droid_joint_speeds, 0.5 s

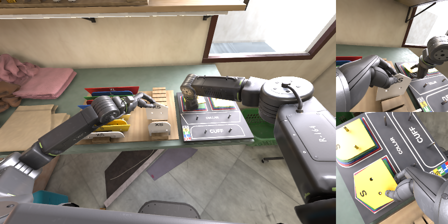R joints 86 14 -112 69 77 -66 -144, 635 -78 54, 73 17 -67, -54 -45 -71, 5, tips 14 31 104, 18 50 105, 7 47 105, -10 44 102, -24 45 92. L joints 27 50 -38 122 -138 45 -99, 506 98 157, 11 -78 -61, -99 -14 0, 0, tips 13 -34 104, 20 -44 105, 5 -44 105, -8 -34 50, -18 -33 45. Torso joints 719. Base. Head 4 51. Camera 130 6 584, 63 5 -78, 8 -100 0

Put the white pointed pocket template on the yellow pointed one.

[0.04, 0.13, -0.02, 0.31, -0.07, -0.03, 0.19, 0.84, -0.002, -0.007, 0.000, 0.000, 0.000, 0.000, -0.007, 0.006, 0.000, -0.001, 0.013, -0.001, 0.000, 0.014, 0.000, 0.15, 0.20, 0.09, -0.20, 0.96, -0.36, -0.51, 1.00, 0.000, 0.000, 0.000, 0.000, 0.000, 0.000, 0.000, 0.000, 0.000, 0.000, -0.001, -0.003, 0.000, -0.002, -0.001, 0.000, 0.000, 0.000, 0.000, 0.00, 0.00]
